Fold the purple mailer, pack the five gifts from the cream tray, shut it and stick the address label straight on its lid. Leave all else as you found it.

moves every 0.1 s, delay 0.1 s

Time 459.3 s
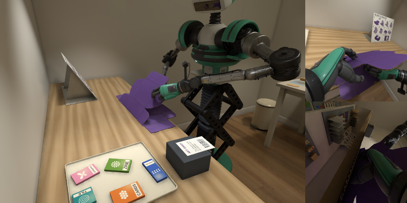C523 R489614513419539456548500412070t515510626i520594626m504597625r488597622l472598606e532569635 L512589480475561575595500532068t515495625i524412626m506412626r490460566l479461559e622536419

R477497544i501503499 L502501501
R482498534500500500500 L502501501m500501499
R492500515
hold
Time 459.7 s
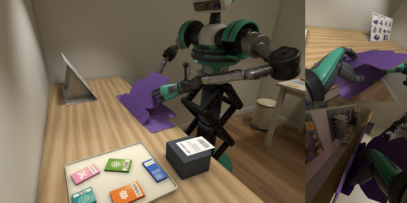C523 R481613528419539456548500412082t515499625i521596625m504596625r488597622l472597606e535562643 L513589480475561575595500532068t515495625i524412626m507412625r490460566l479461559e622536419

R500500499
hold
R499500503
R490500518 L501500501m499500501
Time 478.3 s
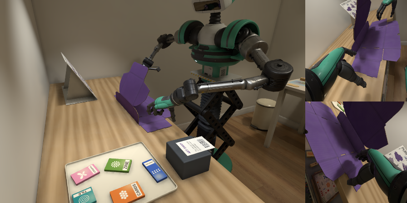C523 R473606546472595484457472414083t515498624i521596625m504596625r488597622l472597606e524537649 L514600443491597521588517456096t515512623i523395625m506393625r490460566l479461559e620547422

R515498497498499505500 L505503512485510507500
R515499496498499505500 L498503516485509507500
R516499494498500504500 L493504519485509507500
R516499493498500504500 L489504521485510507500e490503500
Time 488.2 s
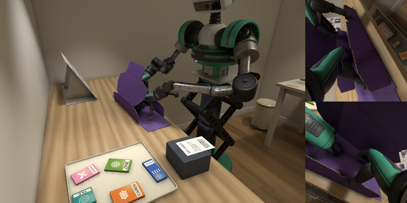C523 R479599510480597489416477451096t519485622i521602626m504604626r488604622l473599605e526581609 L488615473462588472563503422096t515515621i524392623m506393625r490460566l479461559e597564433

R505485498495500508500t501497498 Lt500498501
R503484497495500508500t501501500 Lt500499500
R502485496496500507500t500504502
R499491495497500504500t498507504 Li507502500
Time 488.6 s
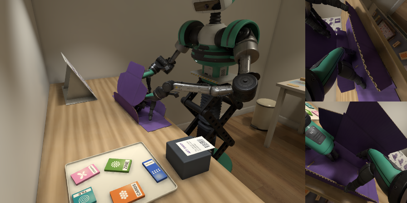C523 R481592509469593482419464453096t519479619i521603625m504606625r487607621l473601604e528581610 L489615473462588472563503422096t515515621i524392623m506393625r490460566l479461559e597564433

R497498494499500501500t498507504
R495507493502500498500 L503506499t500501499
R495514492503500495500t498503501 L504504499498500497500
R495518493504500493500 L505500500t500500501
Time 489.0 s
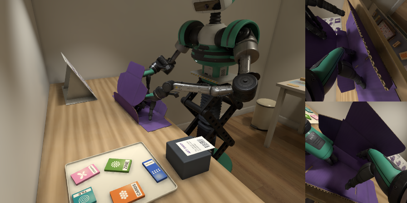C523 R479593506469593482419464453096t517487623i521604625m504606625r487607621l473601604e527582607 L489615473462588472563503422096t514515621i524392623m506393625r490460566l479461559e597564433

R496519495505500492500t498501500 L506496500498499498500t501498502
R497520496505500491500 L507491498t501497502i504500499
R498520496505500491500e495499491 L509489496499499498500
R498520497505500492500e494498491 L512487493i497497499
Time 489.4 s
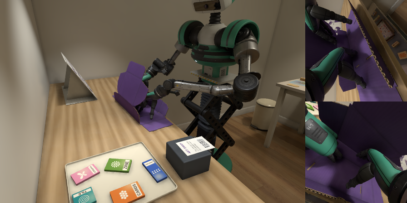C523 R478602504481598489415478451096t515488623i521604625m504606625r487607621l473601604e526582602 L491613472464588470564501423096t515513622i530396625m506393625r490460566l479461559e599563432

R497520498505500492500 L516488489500499500500i495497499
R497518498504500492500 L519488487501499500500i495498499
R498516498504500492500 L521490485502498499500
R498512499503500494500 L520492483504496499500
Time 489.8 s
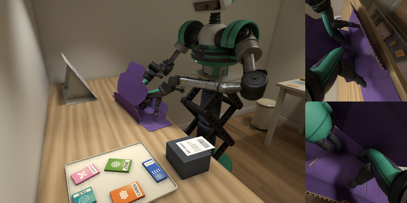C523 R477610503493600496414492450096t515488623i521604625m504606625r487607621l473601604e524582598 L498607468465589471565501424096t515512623i524397625m506393625r490460566l479461559e607558427

R498508500502500496500 L518493482507493499500
R499505500502500498500 L517494481510491499500
L516495480513489498500
R500501500500500500500 L516496480514488498500
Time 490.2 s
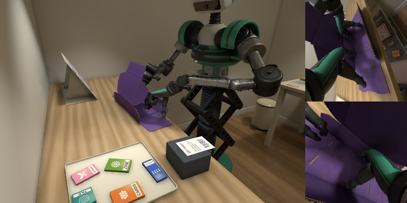C523 R477613503498600499413498450096t515488623i521604625m504606625r487607621l472602604e524582597 L506605460469592478574509433096t515512623i524399626m506393625r490460566l479461559e617552424

L516496480514488499500
L516496480514488499500
L515496481514487498500
L515496480514487498500
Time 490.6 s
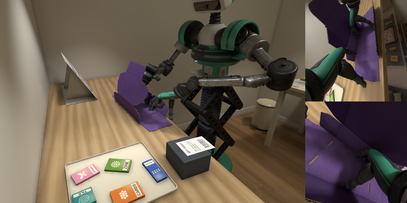C523 R477613503499600499413498450096t515488623i521604625m504606625r487607621l472602604e524582597 L513603452474596493585520451096t515512623i524399626m506393625r490460566l479461559e627544422

L515497481513489498500
L509497488508493499500
hold
hold
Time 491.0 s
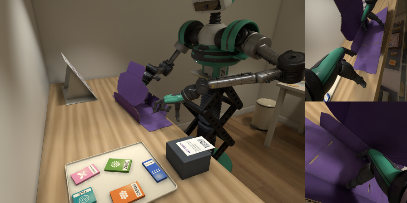C523 R477613503498600499413498450096t515488623i521604625m504606625r487607621l472602604e524582597 L518602446476597504591524466096t515512623i524399626m506393625r490460566l479461559e631539422

hold
L500500500
hold
hold
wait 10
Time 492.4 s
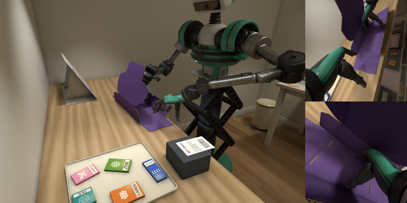C523 R477613503498600499413498450096t515488623i521604625m504606625r487607621l472603603e524582597 L518602446476597504591524466096t515512623i524398626m506393625r490460566l479461559e631539422

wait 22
R501500501 L498499504504493500500t500494502i500501500m500503500
R503500501 L496499509507486499500t500488502i500506500m500509500
R503501502 L496499511508483498500t499486501i500509499m500513500
R503501502 L495499510508482498500i500506499m500513500
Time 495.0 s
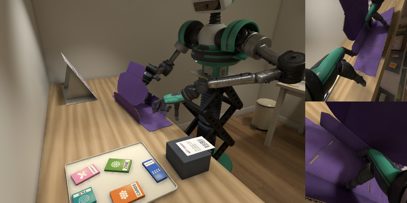C523 R478614504498600499413498450096t515488623i521604625m504606625r487607621l472603603e524582597 L517602449476597508596525483083t515502626i523406626m506402625r490460566l479461559e631541422

R503500502 L495500510508483498500t500495499i500506499m500505500
R504500502 L494500508508484497500t500497498m500505500e495513503
R506500503 L492500505506485496500m500504500e491513503
R508500505t500499500 L490500503505487495500t500492500i500503500m500506500l500500499e488516504
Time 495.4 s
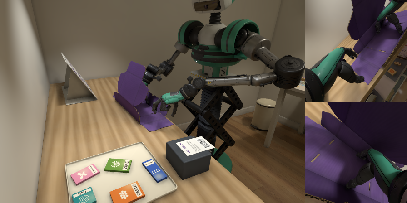C523 R479614504498600499413498450096t515489623i521604625m504606625r487607621l472603603e525582598 L515602452478597512597521507070t515495624i523411625m506409625r490460566l479461559e629547424

R510500507 L489501500503489494500t500500501i500501500m500501500l501500500
R512501508 L487502497502491492500t500501500
R513500507 L486502496502493492500l500500501
R513500507 L487502496502494492500
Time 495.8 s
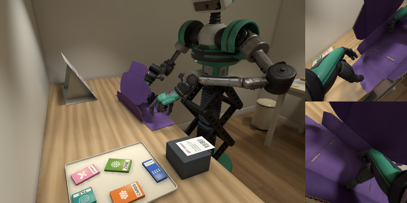C523 R484614507498600499413498450096t515489623i521605625m504606625r487607621l472603603e527583602 L510602452486598514597511523066t515494625i523413625m506412625r490460566l479461559e621554426

R505499503 L492501497
R498499499 L497500499500499498500
R496499497
hold
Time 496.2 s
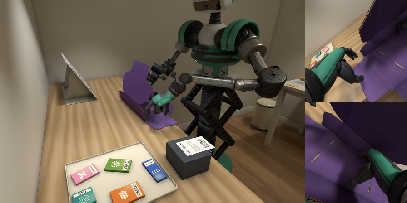C523 R485614508498600499413498450096t515488623i521605625m504606625r488607621l472603603e528583602 L507603451491598515596504527067t515494624i523412625m506412625r490460566l478461560e617556426

hold
hold
R501500500500501499500 L488507499499501500500
R501502500501501498500 L477514498499502500500
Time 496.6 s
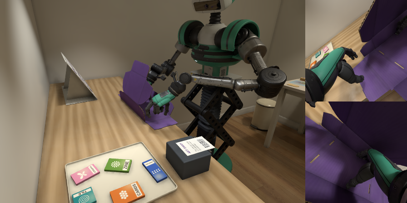C523 R485614508499600499413498450096t515488623i521605625m504606625r487607621l472603603e528583602 L507603451491598515596504527067t515494624i523412625m506412625r490460566l478461560e615557427

R500504500501501499500 L479513502500502500500
R500503500 L487510506
R501503500 L492507508
R501504501 L495507510
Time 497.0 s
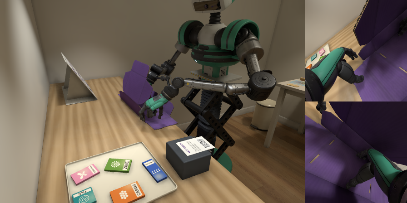C523 R485615508499600500413499451096t515488623i521605625m504606625r488607621l472603603e528583602 L498609453492599515597504525067t515494624i523412625m506412625r490460566l478461560e609562430

R501505501 L495507510
R500506500 L494507509
R500506500 L496504506
hold
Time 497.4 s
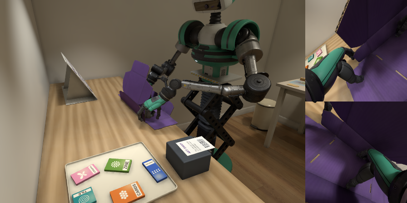C523 R485615508498600499413498451096t515488623i521605625m504606625r488607621l472603603e528584602 L497612456492598515597504525067t515494624i523412625m506412625r490460566l478461560e607564432

hold
hold
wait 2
L498500499
Rm500500501
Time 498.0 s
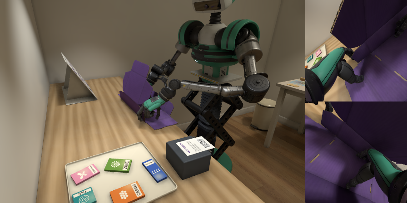C523 R485615508498600499413498451096t515488623i521605625m504606625r487607621l472603603e528584602 L497612456492599515597505525067t515494624i523412625m506412625r490460566l478461560e607564432

hold
hold
R501507501
R501508501t501501500
hold
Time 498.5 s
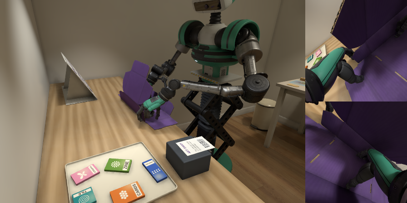C523 R485615508497600499413497451096t515488623i521605625m504607625r488607621l472603603e528584602 L497612456491599515597505525067t515494624i523412625m506412625r490460566l478461560e606564432

R500508500m501499502
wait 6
Rt501502500
hold
hold
Rt500502501
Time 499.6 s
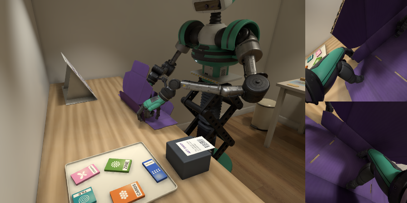C523 R485615507497600498413496451096t516489623i521605625m504606626r488607621l472603603e528584602 L497612456491599515597505525067t515494624i523412625m506412625r490460566l478461560e606564432

Rt500503501m502500501
Rt500504501
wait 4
L500501500
L504502504
L508502507501500500500
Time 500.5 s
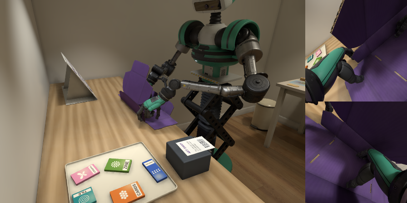C523 R485615508497600499413497452096t516491623i521605625m504606625r488607621l472603603e528584602 L497612457491599515597505525067t515494624i523412625m506412625r490460566l478461560e607564432

Rm501500500 L512500508502500501500
L513500507503500501500
L514499508505500502500
Rt499501500 L514499511507500503500
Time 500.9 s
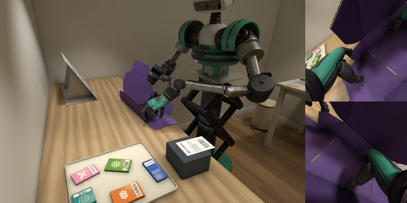C523 R485615508498600499413497452096t516491623i521605625m504606625r488607621l472603603e528584602 L504611461488597521596506526068t515494624i523411625m506412625r490460566l478461560e613564431

L512498515509501505500
Rm501500502 L510498519511501507500i501502500
L506499521513500507500
Rm502500502 L501500522513500507500e509502502
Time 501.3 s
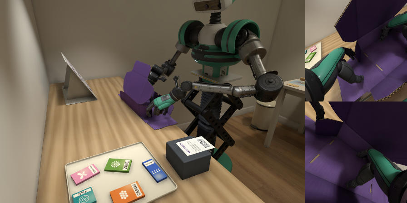C523 R485615508497600499412497452096t515491623i521605625m504606625r488607621l472603603e528584602 L507610470479591536596511527068t515494624i524412625m506412625r490460566l478461560e621563431

L496500522512500507500i501502500
L492500521510501507500
L488500519508501507500
L485500516506500507500
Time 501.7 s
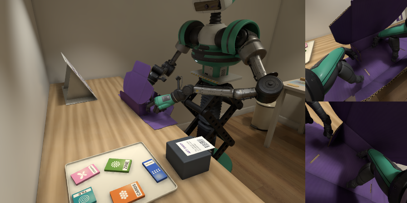C523 R485615508497600499412497452096t515491623i521605625m504606626r488607621l472603603e528584602 L504610479471583547595517528067t515494624i524413625m506412625r490460566l478461560e621567434

L485501513503500506500
L485500511500500504500i500499500
L485499509497500503500
Rm502501500 L486499507495500502500i500498500
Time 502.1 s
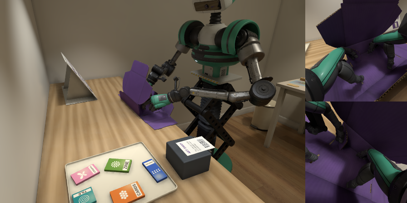C523 R485615508497600499412497452096t515491623i521605625m504606626r488607621l472603603e528584602 L497609484465581547593524528067t515494624i524413625m506412625r490460566l478461560e617573439

L491500504
Rt500502500 Lm501500500
hold
Rm501500501 L499501500500500500500
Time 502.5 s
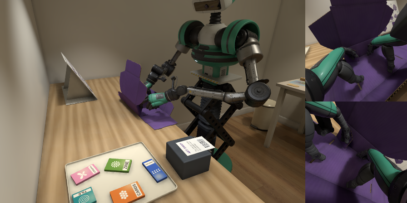C523 R485615508498600499412497452096t515491623i521605625m504607625r488607621l472603603e528584602 L496609485465582546593525527067t515494624i524412625m506412625r490460566l478461560e615574440

Rt500502501
hold
L498500499500500500500
hold
hold
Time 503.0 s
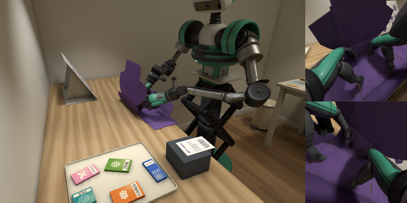C523 R485615508498600499412497452096t515491623i521605625m504606625r488607621l472603603e528584602 L496609485465582545593525528067t515494624i524412625m507412625r490460566l478461560e615574440

Rt500501500
Li499500500
hold
L499501500
Rm501500502 L499502500
hold
Lm499500500
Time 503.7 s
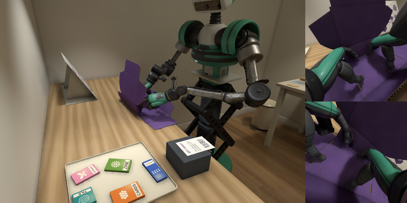C523 R485615508497600499413497452096t515491623i521605625m504606626r488607621l472603603e528584602 L496610485464582545593525528067t515494624i523412625m507412625r490460566l478461560e615575440

hold
hold
Li501500500
hold
Rm501501500
Lm501500500
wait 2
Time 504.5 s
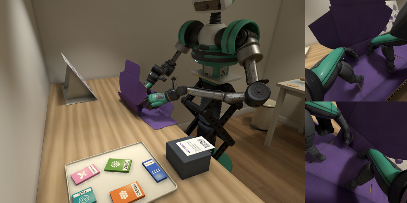C523 R485615508497600499412497452096t516491623i521605625m504606625r488607621l472603603e528584602 L496610485464582545593525528067t515494624i524412625m507412626r490460566l478461560e615575441

hold
hold
hold
Rm502500501
hold
Lm500499500
Lm500499501
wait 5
Rm501501501 Lm499499499
hold
hold
hold
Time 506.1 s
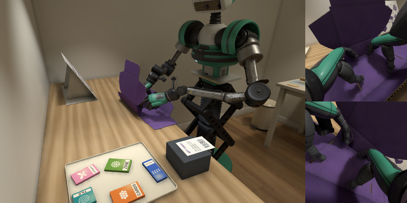C523 R485615508497600499412497452096t516491623i521605625m504606625r487607621l472603603e528584602 L496610485464582545593525528067t515494624i524412625m506411625r490460566l478461560e615575441

hold
Lm501500500
hold
hold
hold
hold
hold
Lm500501500
hold
hold
hold
Li499499500
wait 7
Li501499500
hold
hold
hold
hold
hold
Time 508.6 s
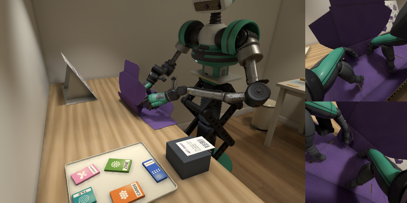C523 R485615508497600499413497452096t515491623i521605625m504606625r488607621l472603603e528584602 L496610485465582545593525528067t515494624i524412625m506412625r490460566l478461560e615575440

hold
hold
Li500499501
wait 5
Li499499499
hold
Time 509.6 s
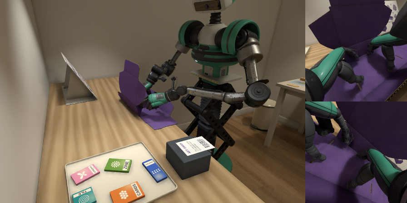C523 R485615508497600499413497452096t516491623i521605625m504606625r488607621l472603603e528584602 L496610485465582545593525527067t515494624i524412626m506412625r490460566l478461560e615575441

hold
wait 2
Li501500499
Li501500500
hold
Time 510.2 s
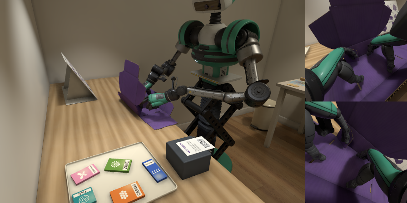C523 R485615508497600499413497452096t515491623i521605625m504606625r488607621l472603603e528584602 L496610485465582545593525527067t515494624i524412625m506412625r490460566l478461560e615575440

hold
hold
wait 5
L506500493503500498500
L513500486505500497500
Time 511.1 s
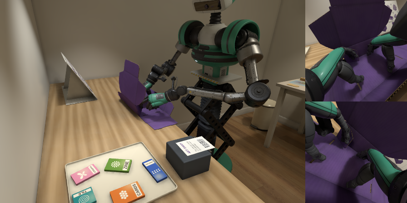C523 R485615508497600499413497452096t516491623i521605625m504606625r488607621l472603603e528584602 L496610485465582546593525528067t515494624i524412625m506412625r490460566l478461560e616573439

L516500484503501495500
Rm501501500 L515500485499501494500
L512500485496500494500
L509501485495500495500
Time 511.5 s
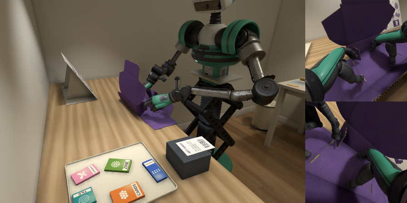C523 R485615508497600499412497452096t515491623i521605625m504606625r488607621l472603603e528584602 L503609478471583547595517528067t515494624i524412625m506412625r490460566l478461560e621567434

L506501485495500495500
L505501486494500495500
Rm501500501 L504500486493502496500
L505501487492504497500
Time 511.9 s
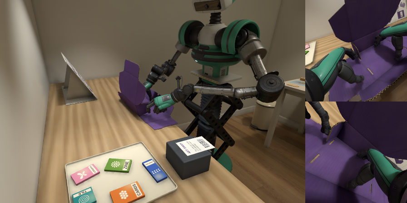C523 R485615508498600499412497452096t515491623i521605625m504607625r488607621l472603603e528584602 L507610472477589540596513526067t515494624i524412625m506412625r490460566l478461560e621562431

L508500489491508500500
L512500490489512503500
Rm501500502 L513500491489514504500
L513499491489515504500
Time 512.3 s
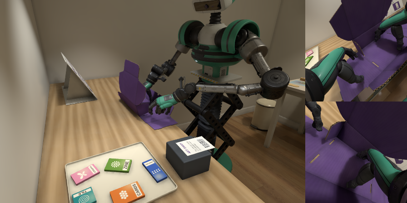C523 R485615508498600499413497452096t515491623i521605625m504606625r488607621l472603603e528584602 L511610467480594529598518510067t515494624i524412625m506412625r490460566l478461560e624555427

L514499491489515504500
L514500492489515504500
L514500492489515504500
L514500493489515503500
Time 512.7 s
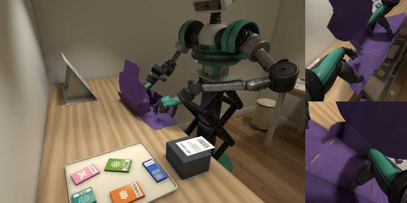C523 R485615508497600499413497452096t515491623i521605625m504606626r487607621l472603603e528584602 L518609463479596518596523485067t515494624i524412625m506412625r490460566l478461560e628546424

L515499495489515503500
L515499498489515503500
L516500499489515502500
L516499500489516501500
